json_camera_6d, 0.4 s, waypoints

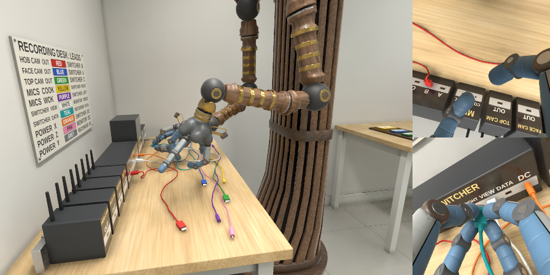R -239 36 1195, -92 36 -13, 24 81 53, 15, tips 0 -17 179, 17 -1 178, 0 17 179, -18 0 179. L -83 93 893, -37 87 31, 83 47 -32, 33, tips 0 26 163, 146 0 158, 0 -26 163, -144 0 160. Base. Camera 436, -3 -97 -25
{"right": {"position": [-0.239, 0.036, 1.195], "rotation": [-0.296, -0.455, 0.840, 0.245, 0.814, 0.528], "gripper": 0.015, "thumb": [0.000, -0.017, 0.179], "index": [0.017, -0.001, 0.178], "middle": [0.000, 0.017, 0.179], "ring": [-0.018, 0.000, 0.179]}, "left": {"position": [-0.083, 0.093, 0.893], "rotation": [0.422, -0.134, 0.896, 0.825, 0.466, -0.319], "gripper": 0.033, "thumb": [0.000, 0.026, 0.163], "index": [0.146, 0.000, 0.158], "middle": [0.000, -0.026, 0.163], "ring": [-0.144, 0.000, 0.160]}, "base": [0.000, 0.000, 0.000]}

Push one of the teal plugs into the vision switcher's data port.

{"right": {"position": [-0.265, 0.053, 1.228], "rotation": [-0.383, -0.740, 0.553, 0.199, 0.519, 0.831], "gripper": 0.001, "thumb": [0.000, -0.011, 0.176], "index": [0.009, 0.000, 0.174], "middle": [0.000, 0.008, 0.174], "ring": [-0.008, 0.000, 0.174]}, "left": {"position": [-0.085, 0.091, 0.884], "rotation": [0.324, -0.032, 0.946, 0.861, 0.424, -0.281], "gripper": 0.033, "thumb": [0.000, 0.026, 0.163], "index": [0.146, 0.000, 0.158], "middle": [0.000, -0.026, 0.163], "ring": [-0.146, 0.000, 0.157]}, "base": [0.000, 0.000, 0.000]}
